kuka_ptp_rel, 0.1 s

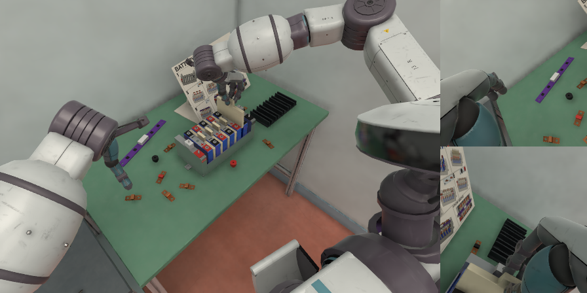R joints 138 19 -118 89 86 -101 140, 791 -95 217, 1 -4 -100, 23 -97 4, 7, tips 21 44 153, 34 70 155, 8 71 154. L joints 149 82 -105 129 73 -79 56, 600 381 329, 1 0 -100, -99 -15 -1, 119, tips 21 36 139, 30 -151 139, 6 -151 140. Torso joints 437. Base. Camera 101 331 850, 58 -32 -75, -50 -87 -2

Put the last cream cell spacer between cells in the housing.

R: PTP_REL {A1 -0.41, A2 -0.02, A3 -0.10, A4 0.05, A5 -0.28, A6 0.22, A7 0.27}
R: GRIP(0.0)
